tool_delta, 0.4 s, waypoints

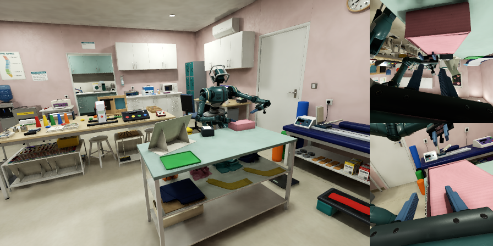R 536 525 2004, 92 22 33, 34 0 -94, 62. L 755 443 2014, -88 46 -15, 6 -22 -97, 35. Base. Camera 609, -1 26 97, 100 5 0

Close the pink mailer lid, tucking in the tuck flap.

R510500496499499501501 L486524522526524531500 B500500500
